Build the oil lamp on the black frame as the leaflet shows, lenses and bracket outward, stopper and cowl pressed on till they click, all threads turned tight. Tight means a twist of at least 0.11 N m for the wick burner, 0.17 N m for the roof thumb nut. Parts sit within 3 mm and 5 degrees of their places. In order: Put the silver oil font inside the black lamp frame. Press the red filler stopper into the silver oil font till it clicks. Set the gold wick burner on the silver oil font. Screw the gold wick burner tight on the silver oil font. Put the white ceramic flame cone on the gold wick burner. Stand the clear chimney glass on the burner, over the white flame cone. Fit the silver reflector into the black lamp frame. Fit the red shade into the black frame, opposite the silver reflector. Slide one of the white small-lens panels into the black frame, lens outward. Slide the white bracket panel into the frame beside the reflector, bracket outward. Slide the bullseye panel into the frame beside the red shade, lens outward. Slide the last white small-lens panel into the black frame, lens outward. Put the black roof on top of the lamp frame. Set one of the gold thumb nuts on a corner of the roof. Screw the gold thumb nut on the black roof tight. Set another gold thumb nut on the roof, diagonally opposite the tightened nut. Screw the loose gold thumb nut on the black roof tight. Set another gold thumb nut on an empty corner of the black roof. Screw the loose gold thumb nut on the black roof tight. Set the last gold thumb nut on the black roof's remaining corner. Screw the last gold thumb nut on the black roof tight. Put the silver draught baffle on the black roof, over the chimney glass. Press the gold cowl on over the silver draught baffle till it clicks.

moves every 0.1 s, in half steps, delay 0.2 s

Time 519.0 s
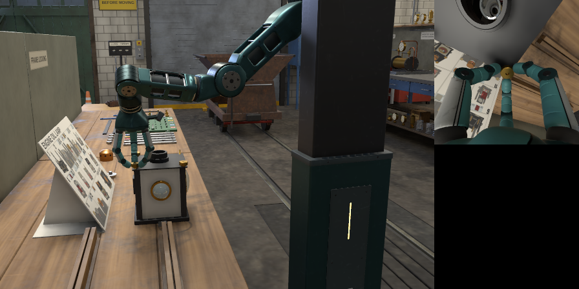C514 R439583543501600499538499407025t500480652i519511652m483510651e508531549

R502500501500384500500
R500500500497384501500
R499500502499392502500
R499500502499432502500t500499501i501500501m499501500
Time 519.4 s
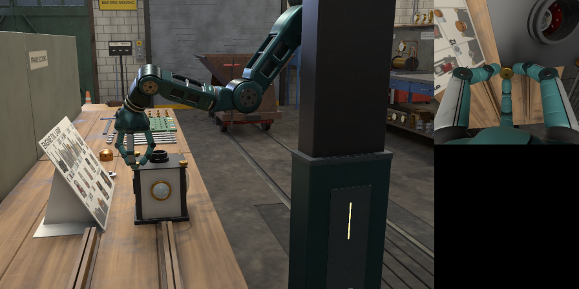C514 R440583543501600500596499471025t500479651i518510651m482510652e518540556

hold
hold
R502502501500500500500
hold
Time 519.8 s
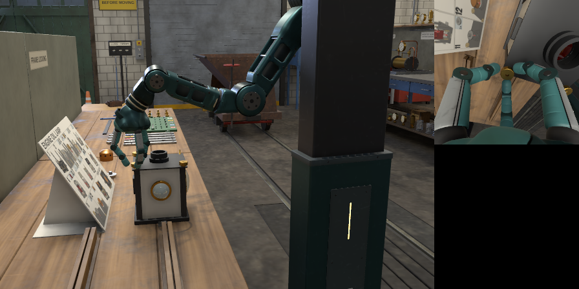C514 R439583543500600500600500500027t500478652i519511652m481511652e519542558

Rt500501501i499499501m501500501
R502500501500504500500t500504501i497498501m503498501
R502500501500508500500i497498500
R501500498500512500500t500502498i497498498m503498498
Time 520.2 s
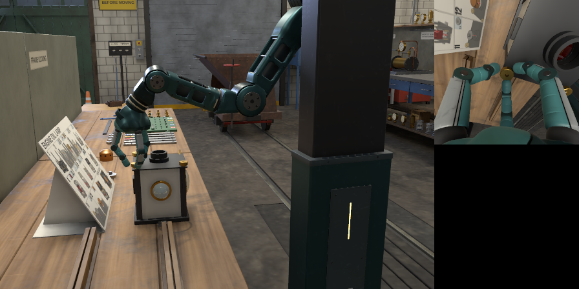C514 R440583543499600500600501499024t500480653i517510653m482511653e519542558

R500500500501524498500t500501499i499499499m502499499
R500500500499560497500i499499500m503499500
R500500500498598499500t500505499i495497498m506497498
R500500500500614500500t500510496i488493494m513492493
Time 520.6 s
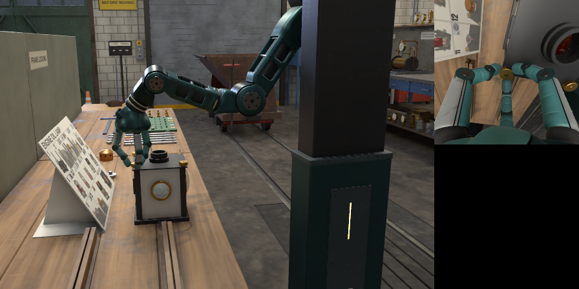C514 R440583543501600500597499475022t500480652i516510652m482510653e518541556

R498500499503616499500t500515493i482490490m519489489
R498500499503616499500t500513493i485491491m517490490
R498498499502616501500t500512495i486492492m515491492
R498498499500618500500t500511495
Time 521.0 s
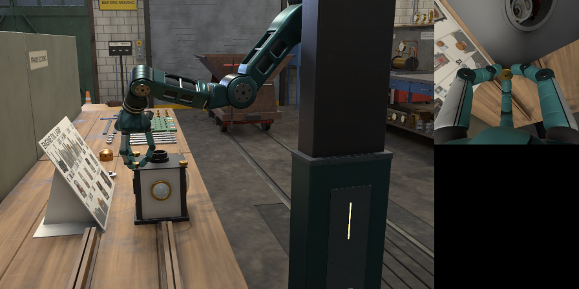C514 R440584543501600500543499410018t500482652i515509652m484509652e509532550

R498498499500610500500t500512494i485491491m515491491
R499496502501568498500i485491492
R499496502501524498500
hold
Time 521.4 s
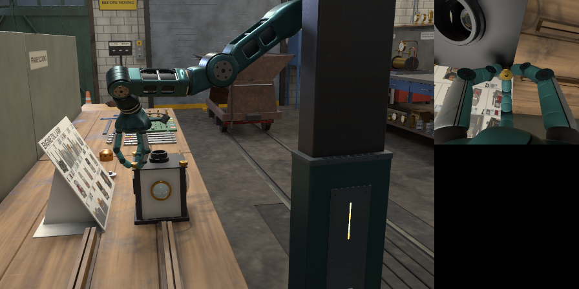C514 R440584543500600501471501404019t500482652i515509652m484509652e497518547

hold
R499498502497494501500t500509496i489493494m511493494
R499498502497490501500t500503499i496498498m504498498
R499496502500488500500t500499500i501500500m499500500
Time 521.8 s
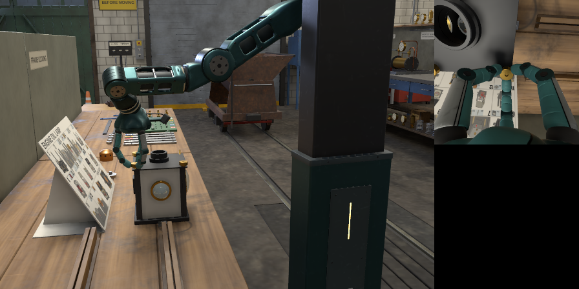C514 R440584543500600500472500404019t500482652i515509652m484509652e497517547

R499498502500476500500t500499500
R498500499497440501500t500498500i501501500m499501500
R500500500497402501500t500498500i501501500m498501500
R502500501500386500500t500498499i501501499
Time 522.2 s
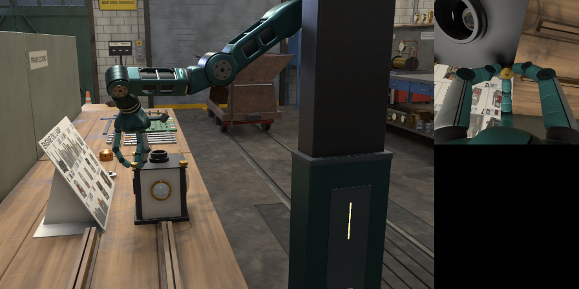C514 R439583543500600499505499400024t500480652i518510653m483510652e501523547

R502500501502382501500m498501500
R503502499499382502500t500499500
R502502501499384502500
R501500503500384500500t500499501i501501501
